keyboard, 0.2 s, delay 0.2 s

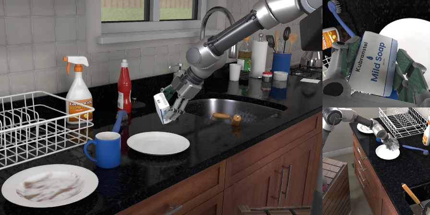R 30 368 1303, -55 78 30, 38 55 -75, 66. Camera 498, 1 27 96, 100 -3 0

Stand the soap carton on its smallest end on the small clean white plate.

> a3 f7 s11 k6 e5 j3 x3
